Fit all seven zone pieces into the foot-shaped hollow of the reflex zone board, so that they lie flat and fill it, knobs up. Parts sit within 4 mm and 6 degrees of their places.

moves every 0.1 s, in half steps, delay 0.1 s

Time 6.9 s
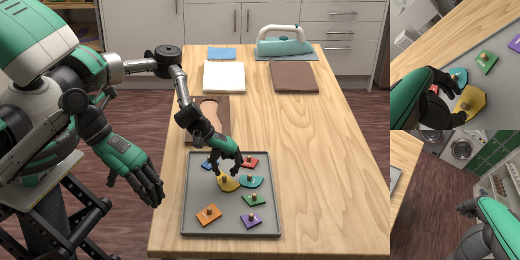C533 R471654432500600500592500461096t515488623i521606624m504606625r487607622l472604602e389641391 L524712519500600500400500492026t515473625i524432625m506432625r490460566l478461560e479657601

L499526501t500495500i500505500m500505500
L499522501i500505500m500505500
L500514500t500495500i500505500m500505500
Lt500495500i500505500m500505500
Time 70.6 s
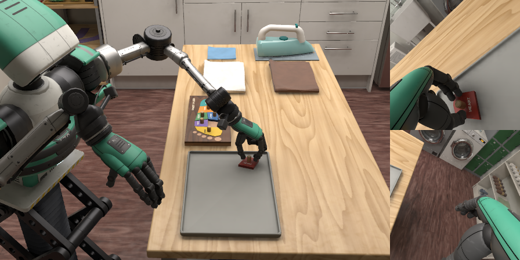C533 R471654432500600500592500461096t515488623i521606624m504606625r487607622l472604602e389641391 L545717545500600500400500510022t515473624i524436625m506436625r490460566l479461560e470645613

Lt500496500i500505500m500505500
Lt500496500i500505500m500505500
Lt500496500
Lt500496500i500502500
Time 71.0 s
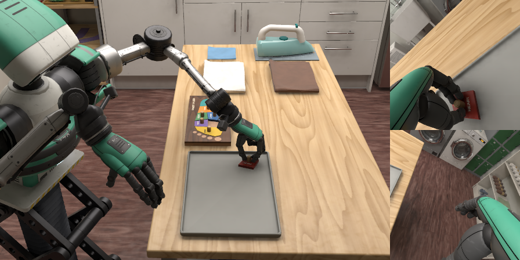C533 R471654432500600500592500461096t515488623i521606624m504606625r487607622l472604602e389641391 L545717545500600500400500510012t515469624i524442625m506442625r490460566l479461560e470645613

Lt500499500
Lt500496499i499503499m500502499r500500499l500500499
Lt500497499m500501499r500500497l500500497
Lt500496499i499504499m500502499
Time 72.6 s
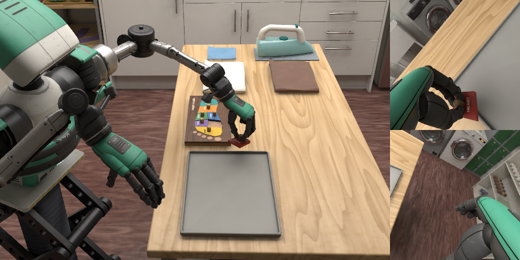C533 R471654432500600500592500461096t515488623i521606624m504606625r487607622l472604602e389641391 L538705561500600500409499542006t515466624i524444625m506446624r490458559l478459553e453649628

L451500612499568501500r500499498
L451500612499568501500t502492498
L454502606499564501500
L458504596499558501500
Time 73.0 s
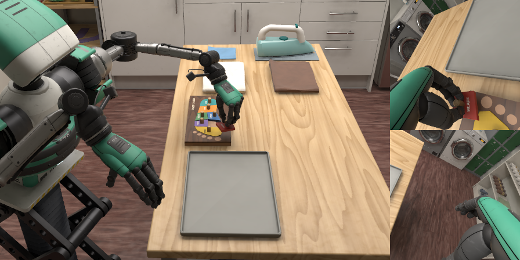C533 R471654432500600500592500461096t515488623i521606624m504606625r487607622l472604602e389641391 L528705584500600501438499578005t515466624i524444626m506447624r490457557l478458551e437657634

L466510577499548501500
L478518552500532503500
L488524529500518503500
L495526512t501493498m500501499
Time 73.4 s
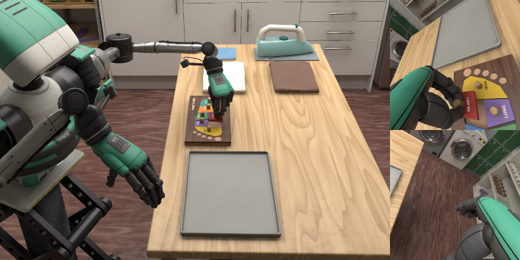C533 R471654432500600500592500461096t515488623i521606624m504606625r487607622l472604602e389641391 L520707599500600500466500594005t515466624i524444626m506447624r490457556l478458551e434658635

L497520503501502501500t501494499m500501500
L499512501r500500501l501500501e501506499
Li499505499
Lr500501501
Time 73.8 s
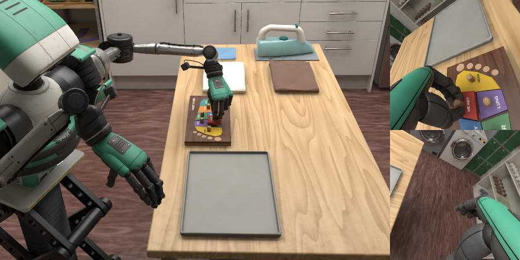C533 R471654432500600500592500461096t515488623i521606624m504606625r487607622l472604602e389641391 L520711601499600500470499595006t515466624i524444626m506447625r490457557l478458551e434658635

hold
Lt502495498m500501499r500501501l500501501
L501500499499498499500i499504498r500500501l500501502
L503504497t502496499r500500502
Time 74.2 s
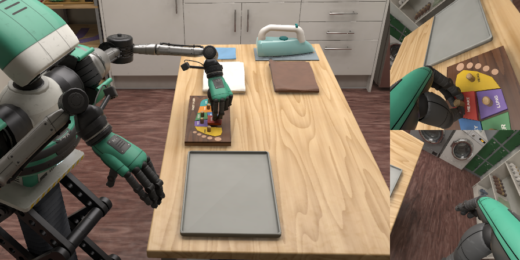C533 R471654432500600500592500461096t515488623i521606624m504606625r487607622l472604602e389641391 L520711601499600500469499595006t515466624i524444626m506447625r490458558l479459552e434659635

L501506499499498499500t501494499i499505498
L500508500
L500510500r500500499
L500510500l500500499
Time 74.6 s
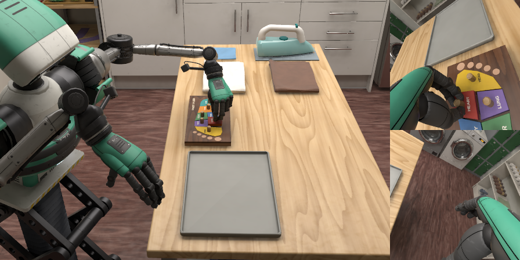C533 R471654432500600500592500461096t515488623i521606624m504606625r487607622l472604602e389641391 L520712601500600499468500595006t516466625i524444626m506447624r490458560l478459554e434659635

L500508500t501494498
L500506500
L500506500
L500504500
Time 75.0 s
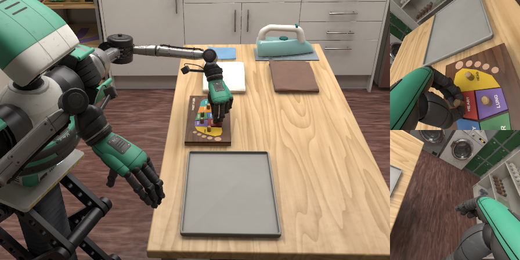C533 R471654432500600500592500461096t515488623i521606624m504606625r487607622l472604602e389641391 L520714601500600499468501595006t516466624i524444626m506447624r490458559l478459553e434659635

L500504500
L500504500
hold
hold
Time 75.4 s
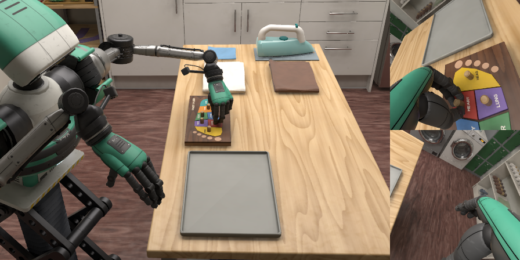C533 R471654432500600500592500461096t515488623i521606624m504606625r487607622l472604602e389641391 L520715601500600499468501595006t516466624i524444626m506447624r490458559l478459553e434659635

hold
Lt501497499i499503499
L499502499t500501500i500501500m500501500
Li500499500m500499500
Lt500501500i500498500m500498500
L499500501t500502500i500497500m500496500
Lt500503500i500496500m500496500
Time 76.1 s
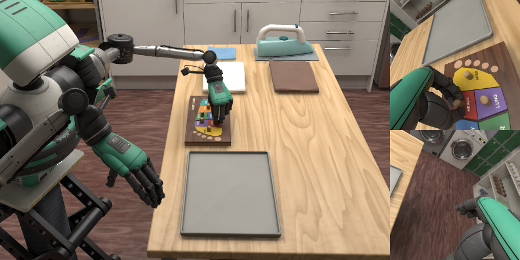C533 R471654432500600500592500461096t515488623i521606624m504606625r487607622l472604602e389641391 L520715600500600499468500595008t515468624i524443626m506446624r490458559l478459553e434659635

L500496500t500509500i500489500m500489501r500500502l500500502
L500492500t500514500i500487500m500486501r500501505l501502503
L500480500t500510500l501502503
L499464501t500502500i500496500m500494500r500501504l501501503
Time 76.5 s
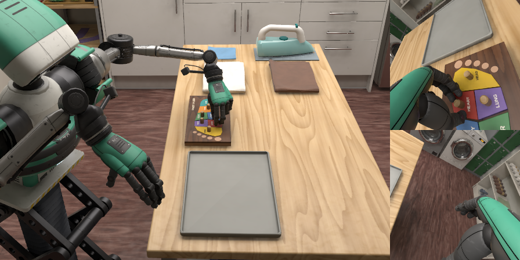C533 R471654432500600500592500461096t515488623i521606624m504606625r487607622l472604602e389641391 L520715601500600499468500595028t515477624i524433626m506435625r490459561l478460555e434659635

L496440502t500498500
L489420504t500497500r500500502l500500502
L481406507e487508502
L474404511l500500501
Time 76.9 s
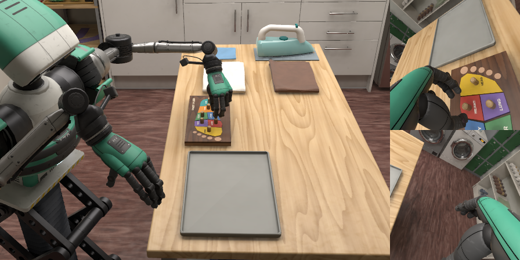C533 R471654432500600500592500461096t515488623i521606624m504606625r487607622l472604602e389641391 L519704601500600499468501595035t515479624i524429626m506429625r490460565l479461558e433659635

L472414513
L474430511
L483460507
hold
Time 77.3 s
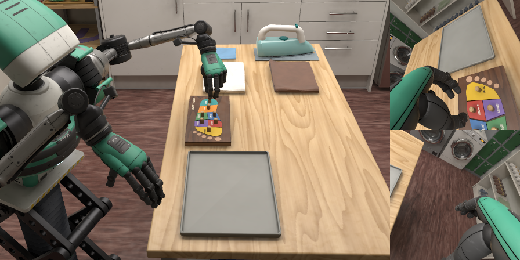C533 R471654432500600500592500461096t515488623i521606624m504606625r487607622l472604602e389641391 L514687603500600499468501595034t515478624i524429626m506429625r490459566l479461559e430660636

L500498500
hold
hold
hold
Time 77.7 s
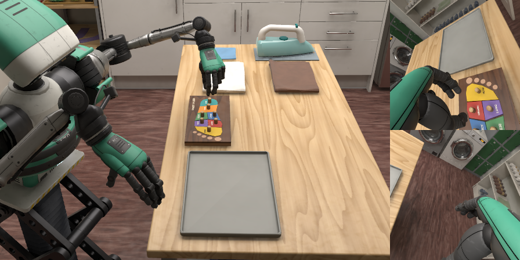C533 R471654432500600500592500461096t515488623i521606624m504606625r487607622l472604602e389641391 L513685603500600499468501595034t515478624i524429626m506429625r490459566l479461559e430660636

hold
hold
hold
hold
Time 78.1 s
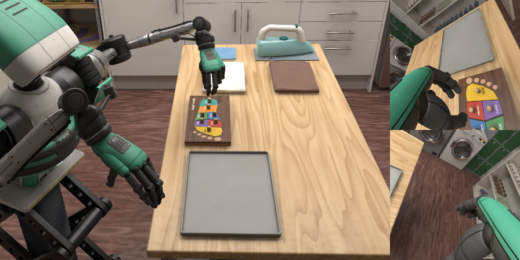C533 R471654432500600500592500461096t515488623i521606624m504606625r487607622l472604602e389641391 L513685603500600499468501595034t515478624i524429626m506429625r490459566l479461559e430660636

hold
hold
hold
hold
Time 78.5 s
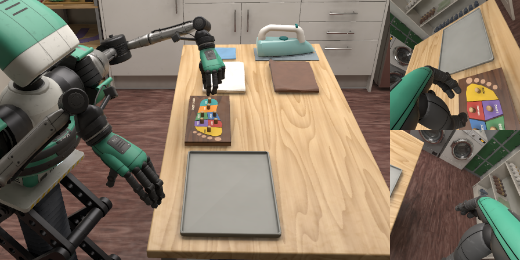C533 R471654432500600500592500461096t515488623i521606624m504606625r487607622l472604602e389641391 L513685603500600499468501595034t515478624i524429626m506429625r490459566l479461559e430660636

done
